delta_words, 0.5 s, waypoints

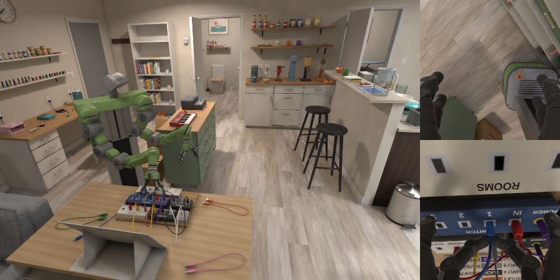R -402 919 1176, -6 89 -45, 98 -2 -18, 126, tips 18 -84 143, 18 82 143, -18 9 145, -18 -9 144. L -203 922 1615, 0 100 0, -80 0 -60, 126, tips 18 74 147, 18 -74 147, -18 -74 147, -18 74 147. Base. Camera 1775, -2 43 90, 100 4 0

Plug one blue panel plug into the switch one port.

R down 5 away 1 tipaway 1t500500500m500513497r500487497 L right 0 tipaway 0 B500500500
